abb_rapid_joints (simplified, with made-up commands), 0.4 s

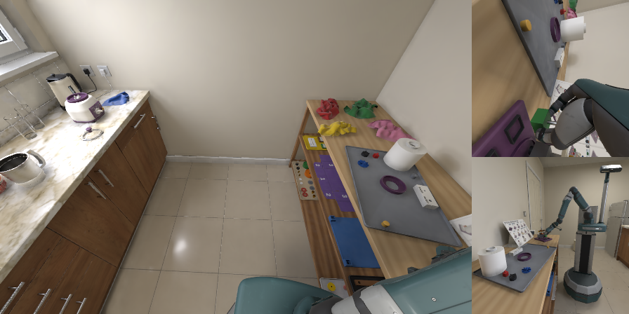R joints 60 32 128 -33 -53, 314 -472 87, -21 -60 -77, 94 -34 2, 13, tips 15 27 124, 15 66 125, 7 45 63. Torso joints 686. Base. Camera 19 190 780, 69 15 -71, 21 -98 0
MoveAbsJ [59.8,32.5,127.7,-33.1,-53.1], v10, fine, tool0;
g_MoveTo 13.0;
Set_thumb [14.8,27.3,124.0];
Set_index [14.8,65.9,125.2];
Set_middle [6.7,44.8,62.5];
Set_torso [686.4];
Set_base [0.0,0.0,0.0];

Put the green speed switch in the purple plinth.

MoveAbsJ [62.2,35.2,127.5,-35.7,-53.3], v80, fine, tool0;
g_MoveTo 0.2;
Set_thumb [16.5,52.3,116.0];
Set_index [19.1,40.8,116.2];
Set_middle [6.7,44.8,62.4];
